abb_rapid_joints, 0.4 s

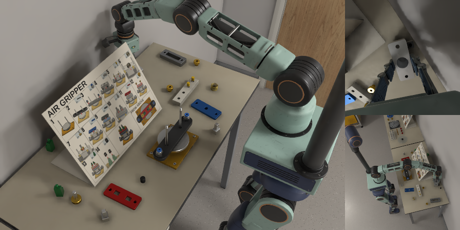R joints 6 74 -12 44 13 63 -85, 699 -125 50, 0 1 -100, 93 -36 0, 47. Torso joints 435. Base. Camera -53 844 1054, 34 -61 -72, -87 -50 1
MoveAbsJ [6.3,73.8,-12.0,44.1,13.3,63.2,-84.9], vmax, fine, tool0;
g_MoveTo 47.3;
Set_torso [435.1];
Set_base [0.0,0.0,0.0];

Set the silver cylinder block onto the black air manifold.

MoveAbsJ [5.9,67.2,-12.2,46.3,12.2,67.4,-84.5], vmax, fine, tool0;
g_MoveTo 38.6;
